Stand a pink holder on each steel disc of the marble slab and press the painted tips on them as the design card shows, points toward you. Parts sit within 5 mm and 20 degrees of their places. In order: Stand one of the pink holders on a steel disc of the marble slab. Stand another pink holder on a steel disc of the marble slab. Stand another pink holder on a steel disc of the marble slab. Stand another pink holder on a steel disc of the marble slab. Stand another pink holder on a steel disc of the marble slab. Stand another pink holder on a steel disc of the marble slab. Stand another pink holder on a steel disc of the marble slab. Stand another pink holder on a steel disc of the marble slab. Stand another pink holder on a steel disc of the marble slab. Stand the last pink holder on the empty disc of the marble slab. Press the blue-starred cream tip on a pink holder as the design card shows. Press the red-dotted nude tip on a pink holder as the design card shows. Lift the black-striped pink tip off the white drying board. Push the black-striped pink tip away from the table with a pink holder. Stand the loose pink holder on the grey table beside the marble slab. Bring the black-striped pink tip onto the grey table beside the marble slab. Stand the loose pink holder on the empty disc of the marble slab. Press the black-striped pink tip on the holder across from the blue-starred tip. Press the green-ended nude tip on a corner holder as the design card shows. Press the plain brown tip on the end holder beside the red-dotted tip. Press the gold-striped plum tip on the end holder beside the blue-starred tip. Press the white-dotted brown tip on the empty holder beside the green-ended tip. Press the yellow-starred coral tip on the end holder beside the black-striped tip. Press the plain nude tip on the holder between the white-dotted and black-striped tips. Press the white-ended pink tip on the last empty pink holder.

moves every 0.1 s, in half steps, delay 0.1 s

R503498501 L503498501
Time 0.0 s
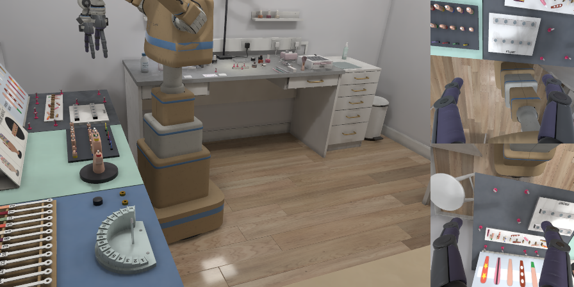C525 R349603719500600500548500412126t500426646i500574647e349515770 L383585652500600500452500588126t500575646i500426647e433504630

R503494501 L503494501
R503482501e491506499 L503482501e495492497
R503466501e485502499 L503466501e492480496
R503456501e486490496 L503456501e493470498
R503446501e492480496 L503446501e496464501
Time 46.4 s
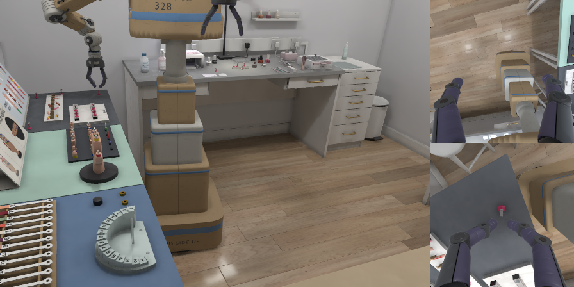C525 R352647727501600500600499491014t500484646i500515646e323550689 L509553617500600500402500481126t500575646i500426647e546478655

R499502509501496502500
hold
hold
R504512501500504500500
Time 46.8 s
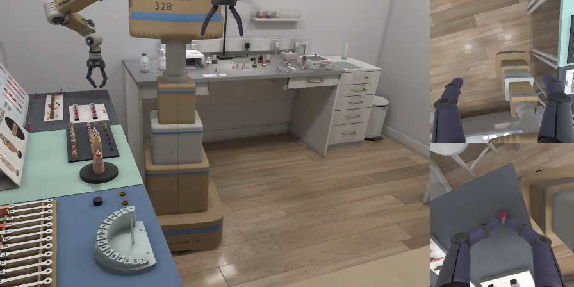C525 R352648729500600500600500494014t500484646i500515646e325552692 L509554616500600500402500481126t500575646i500426647e546479655

R505524496500506500500
R503520497500506500500
R502510499t500504500i500496500
hold
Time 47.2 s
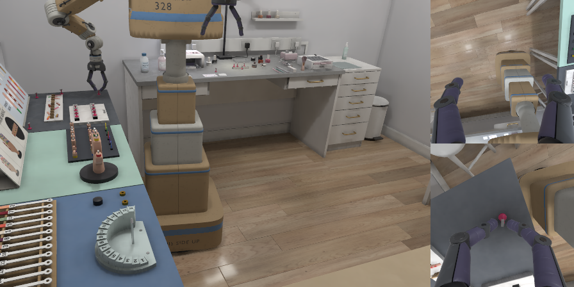C525 R352652729500600500600500491014t500485646i500515646e325554691 L509553617500600500402500481126t500575646i500426647e546479655

R501500502t500504500
Rt500504500i500496500
Rt500504500i500496500
Rt500504500
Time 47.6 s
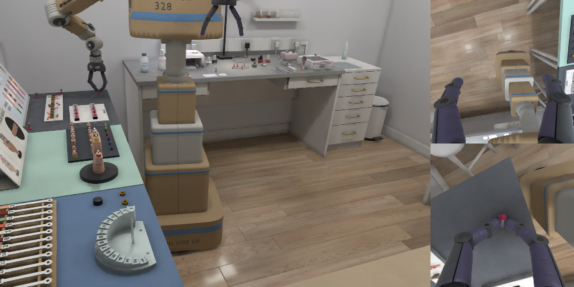C525 R352652729500600500600500490004t500490646i500511646e326554691 L509553617500600500402500481126t500575646i500426647e546479655

Rt500501499i500497499
Rt500504497i500493496
Rt500507496i500488494
Rt500508497
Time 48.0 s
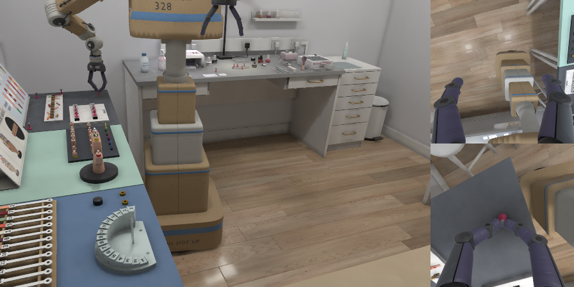C525 R352652729500600500600500490002t500491645i500509646e326554691 L509553617500600500402500481126t500575646i500426647e546479655

R502496499i500490496
R501486483500508500500
R497478461500518500500t500507497
R495476428500534500500
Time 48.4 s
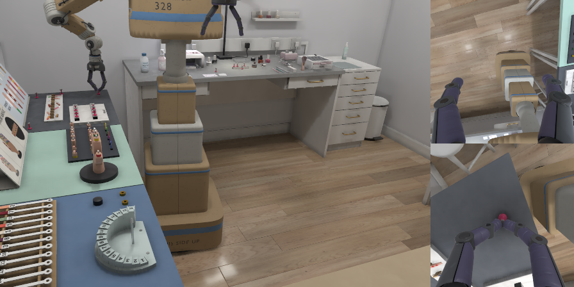C525 R352651726500600500599500487001t500492645i500509646e325553690 L509553617500600500402500481126t500575646i500426647e546479655

R493478399500546500500
R493478386500552500500
R493478380499554498500
R493480384499554498500
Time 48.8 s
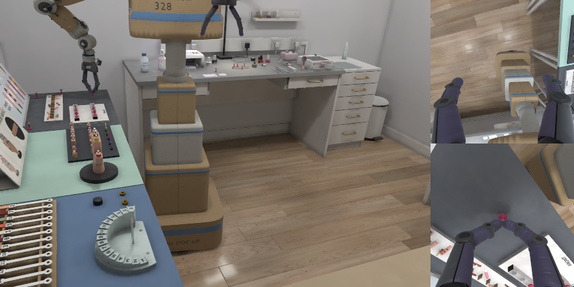C525 R350646705499600500589501455001t500492645i500509646e320540679 L509554616500600500402500481126t500575646i500426647e546479655

R493480384500554500500
R493482386500554500500
R491484387499552498500
R490486387500552500500
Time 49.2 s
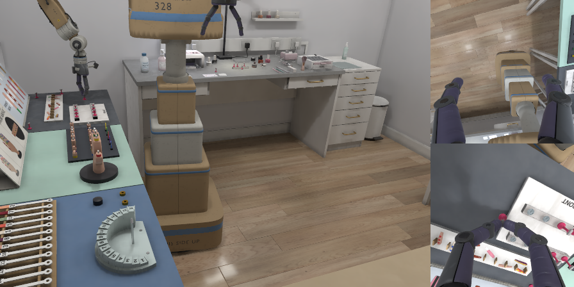C525 R348643679500600499565499424001t500492645i500509646e317526673 L509553617500600500402500481126t500575646i500426647e546478655

R490490400502548499500
R493498429502534499500
R497504454503522501500
R501504478501512502500
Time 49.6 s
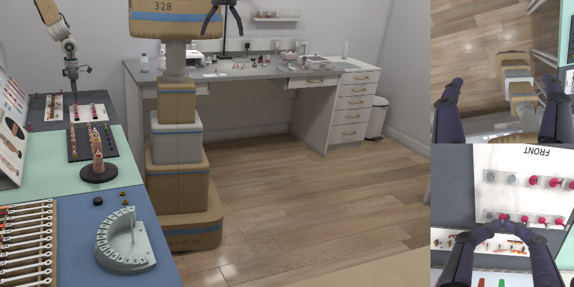C525 R346642660500600500540500408001t500492645i500509646e318523671 L509553616500600500402500481126t500575646i500426647e546478655

hold
hold
hold
hold
R501504504
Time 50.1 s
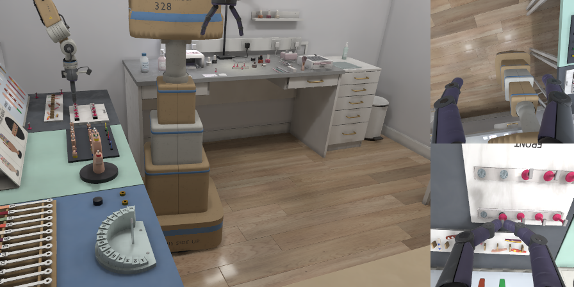C525 R346643658500600500536500407001t500492645i500509646e318524670 L509553617500600500402500481126t500575646i500426647e546478655

R499512504
R499512503
R499506503t500505498i500492497
R501500502t500502499i500497499
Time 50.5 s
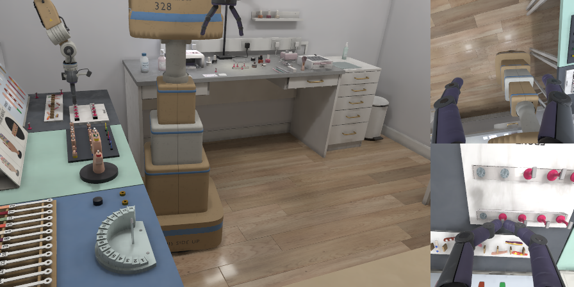C525 R346645658500600500536500407001t500492645i500509646e318526669 L509553616500600500402500481126t500575646i500426647e546478655

Rt500499500i500501500
Rt500497500i500503500
Rt500495500i500504500
hold
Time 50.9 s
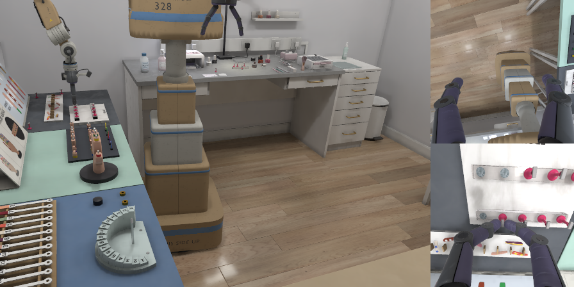C525 R346645658500600500536500407005t500489645i500511646e318526669 L509553616500600500402500481126t500575646i500426647e546478655

Rt500497500
Rt500498500i500502500
R501492504
R500468506t500499500
R491444518500496500500i500501501
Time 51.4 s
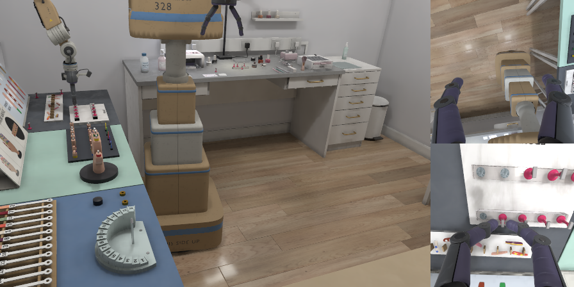C525 R346645659500600500536500407012t500485646i500514646e318526669 L509553616500600500402500481126t500575646i500426647e546478655

R468452555500488500500
R443478595499482498500
R430496610499478498500t500499501e498468524
R423504617498476501500
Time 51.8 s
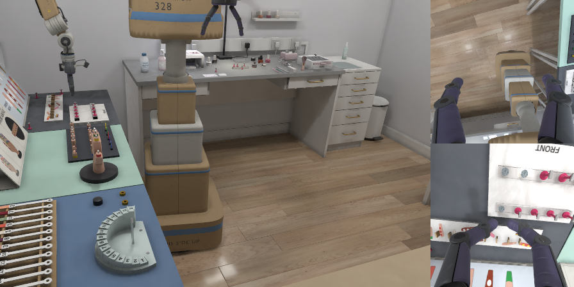C525 R339637669500600500543500410014t500485646i500515647e317515673 L509553616500600500402500481126t500575646i500426647e546478655

R425508616498476501500
R427512615500476500500
R428516613500478500500
R430518610498478501500
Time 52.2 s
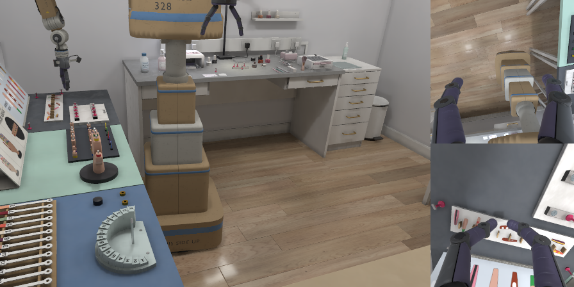C525 R323639694500600500559500419015t500484646i500515647e317517675 L509553617500600500402500481126t500575646i500426647e546478655

R433522607499478503500
R439526601499480503500e510588543
R455524574498486501500
R472520549499492503500
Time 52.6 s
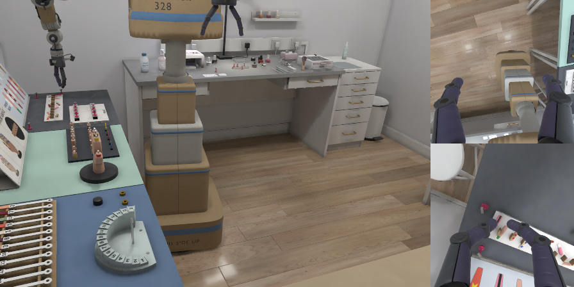C525 R309645716501600500571500430015t500484646i500515647e318535681 L509553617500600500402500481126t500575646i500426647e546479655

R489512523
hold
hold
R502500499500500500500
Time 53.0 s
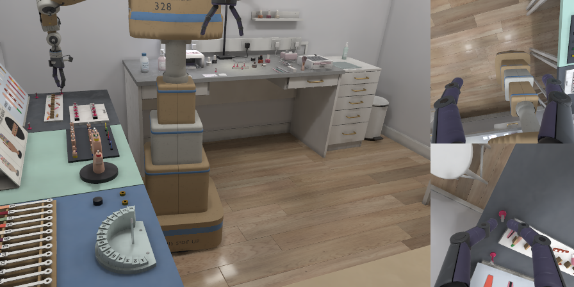C525 R305648723500600500574500432015t500484646i500515647e319541686 L509553617500600500402500481126t500575646i500426647e546479655

hold
hold
R503510503
R504522505
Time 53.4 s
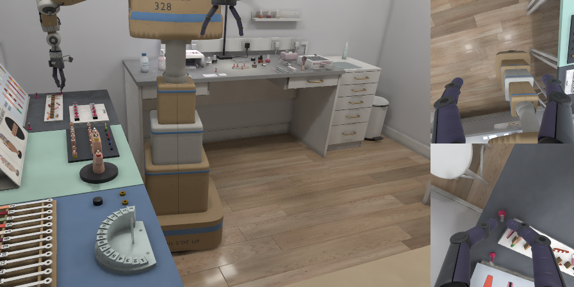C525 R305648723500600500574500432015t500484646i500515647e319541686 L509553617500600500402500481126t500575646i500426647e546479655

R502520506
R501510504t500506500i500494500
hold
Rt500506500i500494500
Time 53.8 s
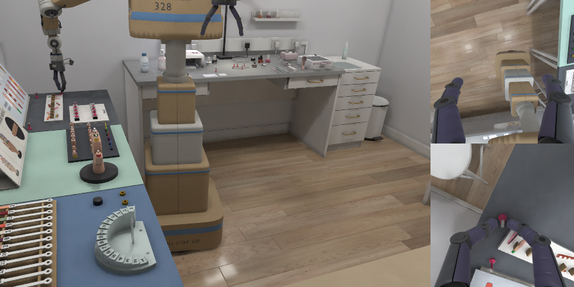C525 R305652723500600500574500432013t500485647i500514647e321544688 L509553617500600500402500481126t500575646i500426647e546479655

R500498500t500506499i500494499
Rt500502499i500498499
Rt500504498i500493497
Rt500507496i500488494
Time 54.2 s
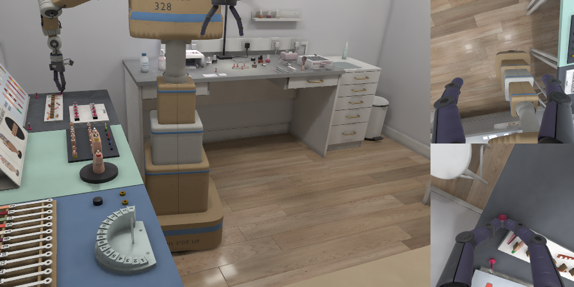C525 R305652723500600500574500432003t500490647i500510647e321544688 L509553616500600500402500481126t500575646i500426647e546479655

Rt500509496i500486494
R504494501
R511480494500504500500
R523466482500506500500
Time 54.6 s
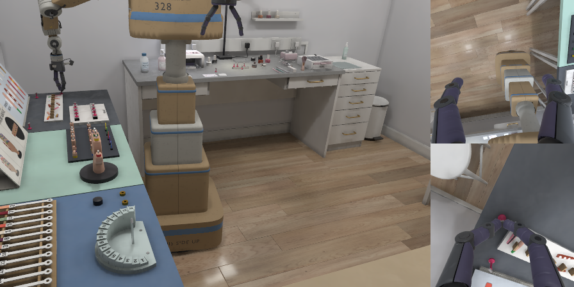C525 R306652723500600500573500432001t500491646i500508646e321544687 L509553617500600500402500481126t500575646i500426647e546479655

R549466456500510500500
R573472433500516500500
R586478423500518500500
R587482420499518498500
